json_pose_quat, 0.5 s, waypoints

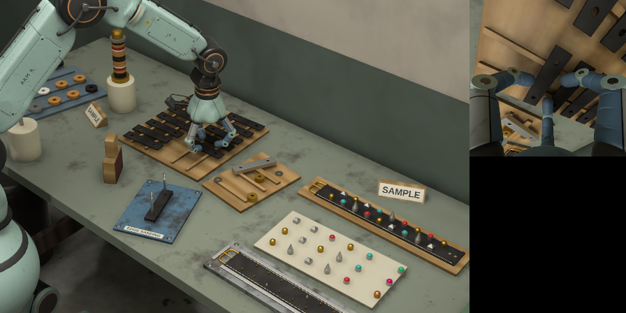R 469 -209 22, -1 1 -100, 100 0 -1, 41, tips 0 -29 133, 24 15 132, -24 14 133. Base. Camera -756 -1235 1133, 65 49 -58, 62 -78 2
{"arm": {"position": [0.469, -0.209, 0.022], "rotation": [0.005, -0.708, -0.706, 0.001], "gripper": 0.041, "thumb": [0.000, -0.029, 0.133], "index": [0.024, 0.015, 0.132], "middle": [-0.024, 0.014, 0.133]}, "base": [0.000, 0.000, 0.000]}

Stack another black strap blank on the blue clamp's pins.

{"arm": {"position": [0.464, -0.209, 0.015], "rotation": [0.004, -0.708, -0.706, 0.001], "gripper": 0.029, "thumb": [0.000, -0.023, 0.133], "index": [0.016, 0.010, 0.133], "middle": [-0.020, 0.012, 0.133]}}
